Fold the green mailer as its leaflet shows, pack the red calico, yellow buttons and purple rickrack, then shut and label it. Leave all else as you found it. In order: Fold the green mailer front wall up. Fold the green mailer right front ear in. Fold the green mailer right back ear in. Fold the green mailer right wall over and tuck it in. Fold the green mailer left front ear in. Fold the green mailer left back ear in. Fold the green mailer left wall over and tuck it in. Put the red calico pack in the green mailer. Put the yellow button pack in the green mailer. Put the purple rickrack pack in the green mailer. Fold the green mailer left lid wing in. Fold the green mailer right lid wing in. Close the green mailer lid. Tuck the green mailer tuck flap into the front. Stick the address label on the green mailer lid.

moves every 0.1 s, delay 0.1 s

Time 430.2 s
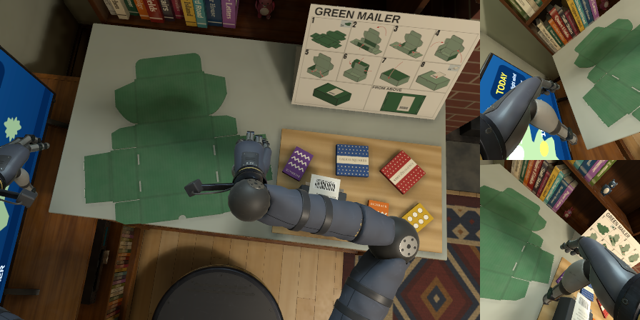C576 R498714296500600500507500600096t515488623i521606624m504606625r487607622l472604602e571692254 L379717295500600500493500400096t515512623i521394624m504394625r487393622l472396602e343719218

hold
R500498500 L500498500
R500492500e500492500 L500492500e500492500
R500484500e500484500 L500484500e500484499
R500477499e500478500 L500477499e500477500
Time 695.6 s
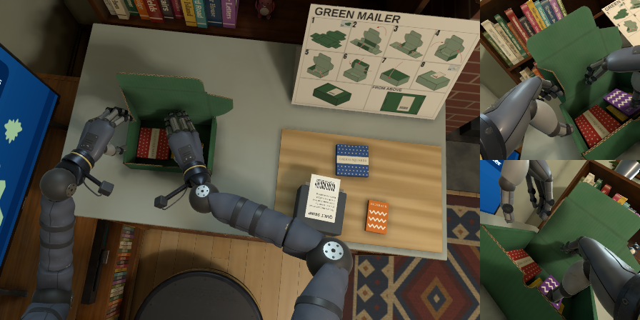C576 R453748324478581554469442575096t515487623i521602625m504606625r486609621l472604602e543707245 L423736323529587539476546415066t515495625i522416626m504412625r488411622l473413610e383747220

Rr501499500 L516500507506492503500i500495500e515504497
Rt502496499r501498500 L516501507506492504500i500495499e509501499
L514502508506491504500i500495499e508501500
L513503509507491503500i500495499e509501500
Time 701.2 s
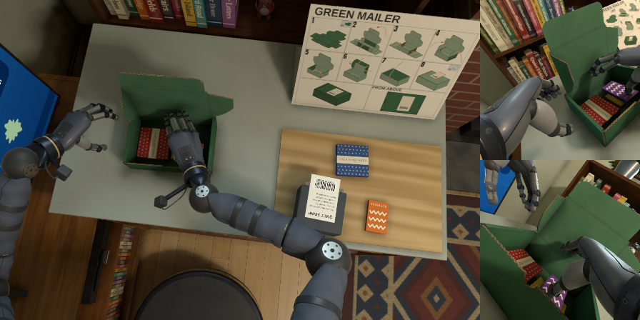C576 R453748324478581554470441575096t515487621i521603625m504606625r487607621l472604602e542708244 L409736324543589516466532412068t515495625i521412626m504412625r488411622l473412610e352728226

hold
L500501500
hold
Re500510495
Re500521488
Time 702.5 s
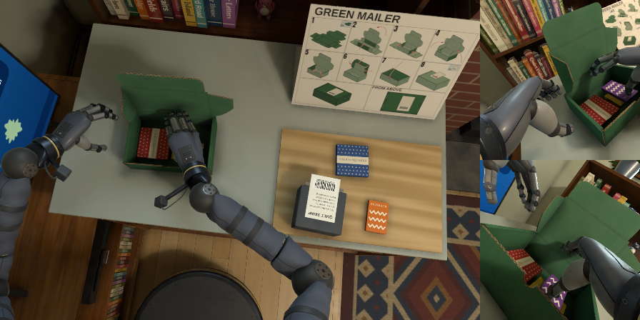C576 R453748324478581554469442575096t515486621i521604625m504606625r487607621l472604602e537727233 L410736324543589516466532412068t515495625i521412626m504412625r488411622l473412610e352728226

hold
hold
R501491494t500510502i500495501m500494500r500493500l500496502 L504498491504501501500t500507500i500493500m500492500r500493500l500493497
R501476487501499500500t500517503i500488501m500488500r500487500l500491505 L507495481509502502500t500515499i500488500m500484500r500485500l499487495
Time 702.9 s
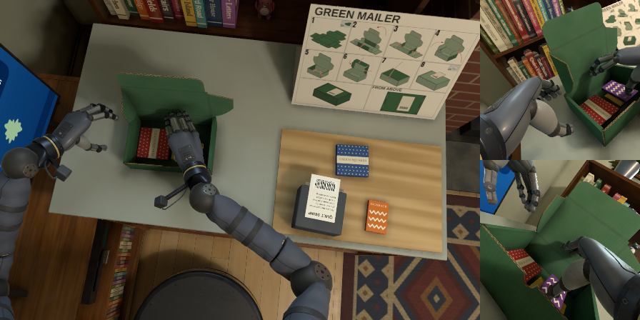C576 R453748324478581554470442575096t515486621i521604625m504606625r487607621l472604602e536728232 L410736324543589516466533412068t515495625i521412626m504412625r488411622l473412610e352728226

R500459482i500490500m500488500r500487500l500492504 L511491471513503502500t500516498i500484498m500483500l500488495
R503454480499499501500i500494499m500488500r500488500l500494503 L514489465516503502500t500511498
R521467486493498504500t500506501i500496499m500495500r500494500l501493503 L519491467517503503500r500495500l499493496
R540485496487497506500t500501499m500495500r500496500l500498501 L525494476516503504500l499495497
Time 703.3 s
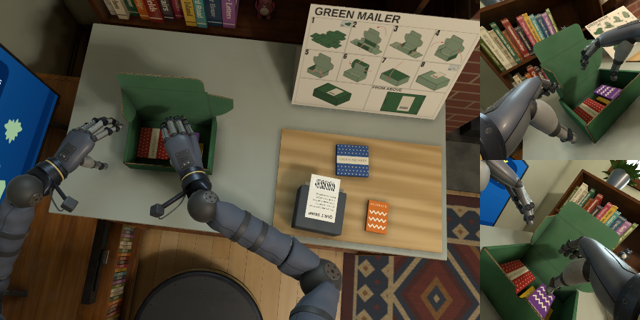C576 R454732316476581553469442575072t515504627i521592626m504591625r487591621l472595607e541725233 L414733312541585533461549422096t515511623i521396624m504394626r488396622l473400605e348731215

R552499504484498508500t500500498l500496501 L536499495512501504500i500499500
R554505506483498509500t500497500i500497500m500497500 L544504512508499504500
R555507507482498509500t500500499i500499500m500499500e541469489 L545507522506498503500
R554506507483498509500t500503500i500499500m500499500e537467489 L541510523505498503500
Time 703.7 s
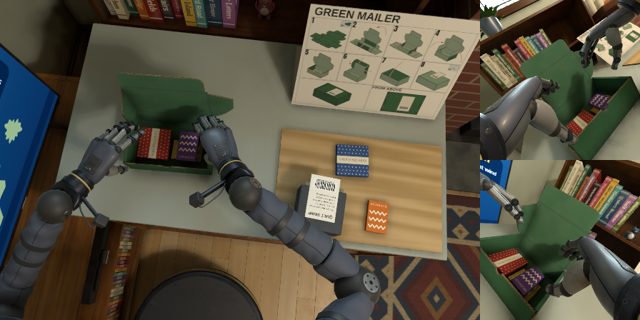C576 R475732317465588532472457586069t515504625i521588626m504588625r487589621l472590608e558715230 L430733312536581546457558431096t515512623i521394624m504394625r488393622l473399604e357739212

R554507506483498509500t500511500i500496500m500497500 L529519521503499503500
R552508507483498509500t500501500i500501500m500501500 L517527520502499502500
R544508517483496509500m500501500l501498501 L507531518
R532508527484494508500 L502530515
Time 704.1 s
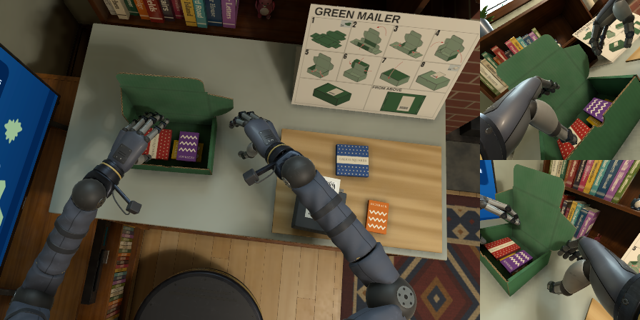C576 R497735319453588509474476594062t515509625i521586626m504587625r487589621l472590608e571703226 L441741321532580550456560433096t515512623i521394624m504394625r488393622l473399604e371744219

R514507533487493507500 L499522510
R499507534490493505500l500501500 L500514504
R489507530493494503500t500499500 L500508501
R478505517496496502500 L499509500
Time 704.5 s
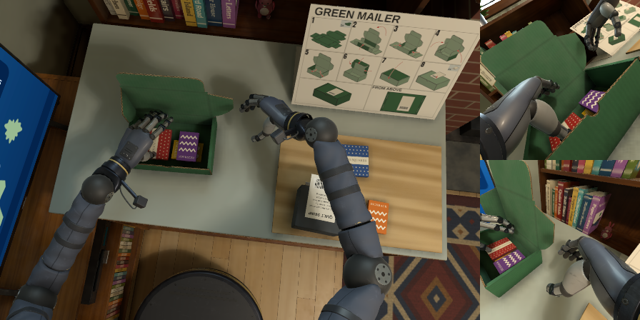C576 R502738332445583488466490594067t515506625i521588626m504588625r487589621l473590609e560702237 L441750324532580550457560433096t515512623i521394624m504394625r488393622l473398604e373744219

R472503505 L499509501
R481501501
L501509501
hold
